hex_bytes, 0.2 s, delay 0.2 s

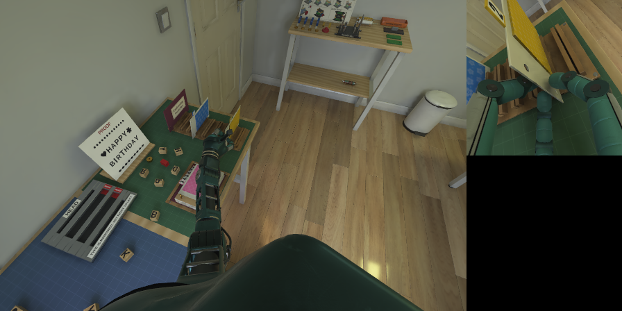R -37 676 620, 30 50 81, 26 78 -57, 14, tips 0 -15 153, 13 8 152, -14 8 152. Base. Head -52 52. Camera 737, 0 79 62, 100 0 0

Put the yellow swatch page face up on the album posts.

800800800800800800FD78008208007F37F97FF8187F2801800800800800800
